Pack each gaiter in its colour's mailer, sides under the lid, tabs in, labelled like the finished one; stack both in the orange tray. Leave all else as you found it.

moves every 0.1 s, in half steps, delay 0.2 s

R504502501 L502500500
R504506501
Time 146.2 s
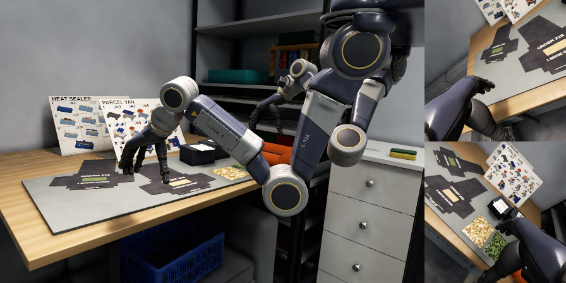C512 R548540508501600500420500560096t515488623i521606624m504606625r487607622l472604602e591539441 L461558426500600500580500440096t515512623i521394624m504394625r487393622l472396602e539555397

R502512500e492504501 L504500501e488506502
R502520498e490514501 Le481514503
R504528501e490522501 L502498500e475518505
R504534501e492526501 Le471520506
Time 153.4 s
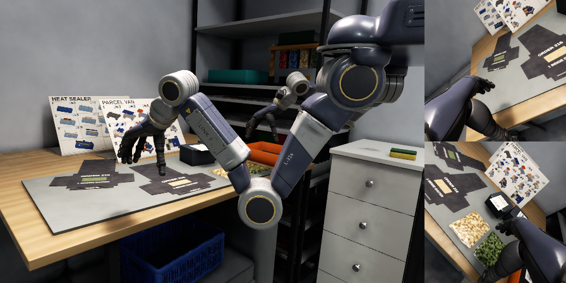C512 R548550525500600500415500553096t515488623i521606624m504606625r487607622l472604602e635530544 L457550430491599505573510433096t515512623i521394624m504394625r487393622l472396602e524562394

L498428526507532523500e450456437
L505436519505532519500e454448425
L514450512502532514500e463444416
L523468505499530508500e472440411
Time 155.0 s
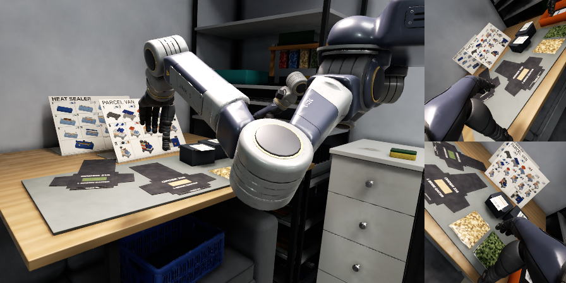C512 R548550524500600500415500553096t515488623i521606624m504606625r487607622l472604602e635530545 L468535428494598517530518406096t515512623i521394624m504394625r487393622l472396602e518526340

L504500499
B500501499
B502505493
B506512482
B510521468
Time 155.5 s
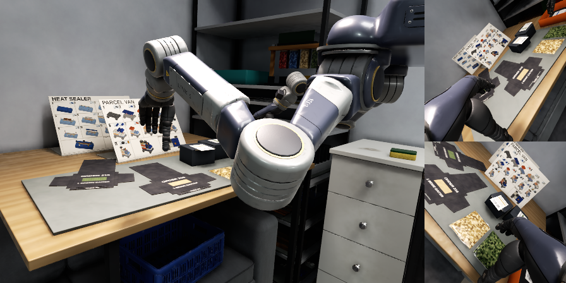C512 R548550524500600500415500553096t515488623i521606624m504606625r487607622l472604602e636530544 L468535428494598517529518406096t515512623i521394624m504394625r487393622l472396602e517526340

B514529456
B517536446
B520542438
B523546432
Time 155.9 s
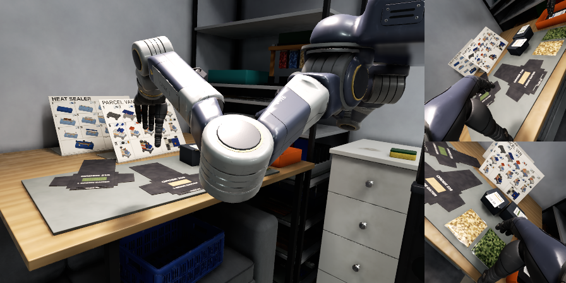C512 R550550526500600500422500562096t515488623i521606624m504606625r487607622l472604602e639530534 L460534439496598517519518403096t515512623i521394624m504394625r487393622l472396602e495526347

B525548428
B525548426
L502502502498500500500 B524547427
B523545431
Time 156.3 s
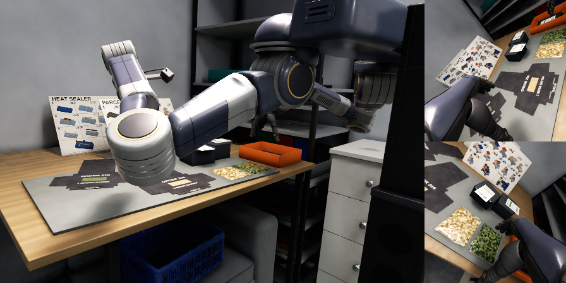C512 R552550527500600500437500577096t515488623i521606624m504606625r487607622l472604602e641530516 L445535461500598518498518402096t515512623i521394624m504394625r487393622l472396602e460526365

B521541437
B518536445
B514530454
B510523466
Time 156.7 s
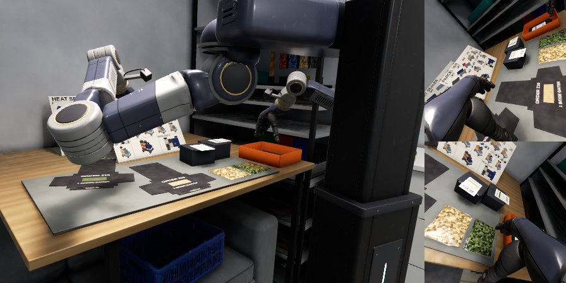C512 R554550529500600500454500589096t515488623i521606624m504606625r487607622l472604602e640530500 L437535486504599517478517404096t515512623i521394624m504394625r487393622l472396602e433526388

B506514479
B502505492
hold
hold
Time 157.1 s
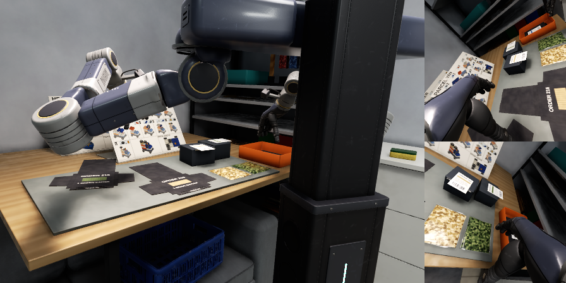C512 R556550529500600500462500593096t515488623i521606624m504606625r487607622l472604602e639530494 L435535498506599516469517406096t515512623i521394624m504394625r487393622l472396602e424526397

hold
hold
hold
hold
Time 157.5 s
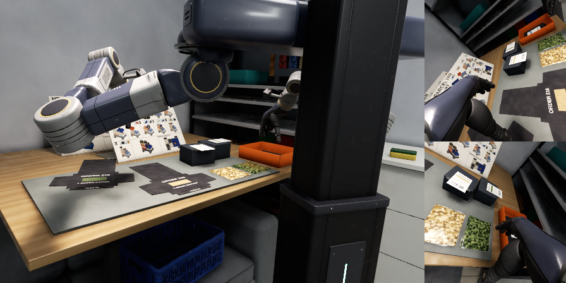C512 R557550529500600500462500593096t515488623i521606624m504606625r487607622l472604602e639530494 L436534497505599516469517406096t515512623i521394624m504394625r487393622l472396602e424526397

hold
hold
Rt500499500i500502500
Rt500493497i500508496m500504498r500502499
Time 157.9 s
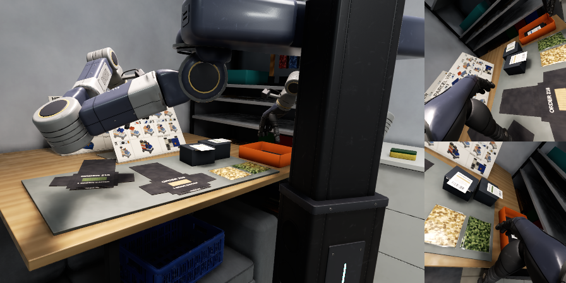C512 R556550529500600500462500593096t515488623i521606624m504606625r487607622l472604602e639530494 L435535497505599516469517406096t515512623i521394624m504394625r487393622l472396602e424526397

Rt498485492i500516491m500512493r500509495l500505497
Rt500480488i500518488m500520487r500513492l499509494
Rt500483488i500519486m500519486r500520485l498516486
Rt499490491l498516484
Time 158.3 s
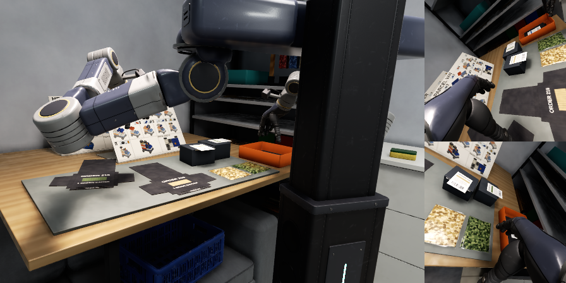C512 R556550529500600500462500593096t514478619i521614621m504614621r487612619l472607601e639530494 L435535497505599516469517406096t515512623i521394624m504394625r487393622l472396602e424526397

Rt500495494i500507493m500506494
Rm500502498r500504496
Rl499503496
R482516498500496500500t501501501i500499501m500499501r500501500l499503497
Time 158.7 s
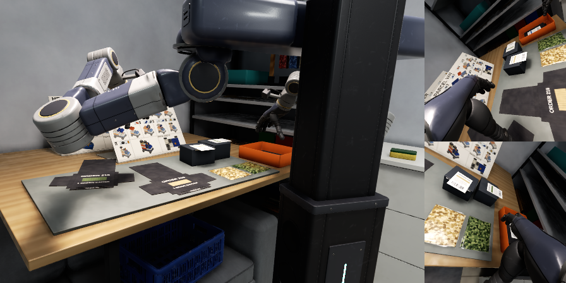C512 R556550529500600500462500593096t514464607i521629608m504630609r487629606l471621588e639530494 L435535497505599516469517406096t515512623i521394624m504394625r487393622l472396602e424526397

R446540495500486500500t500501501i500499501r500500501
R422556493500480500500
R414560492500478500500e447514531
R416558492500478500500e448510529
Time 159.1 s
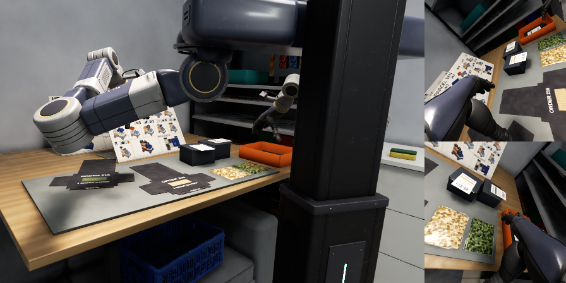C512 R548555528500600500456500590096t515465607i521629608m504629609r487630605l470624585e633533498 L435535497505599516469517406096t515512623i521394624m504394625r487393622l472396602e424526397

R416558492500480500500e444512527
R416558492502480502500e443514520
R416560492502478502500e441514518
R438546493500484502500e454508514
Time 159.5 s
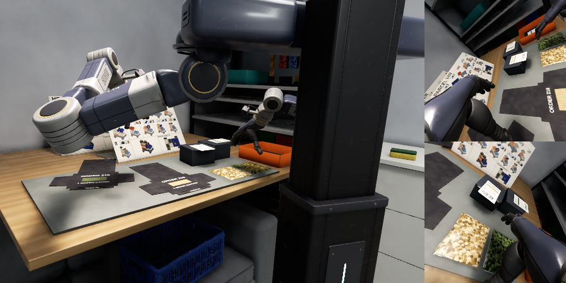C512 R527570527501600499440501580096t515465607i521629608m504629609r487630605l470624584e620536503 L435535497505599516469517406096t515512623i521394624m504394625r487393622l472396602e424526397

R472522496
R496504497502498502500
R504500499
hold
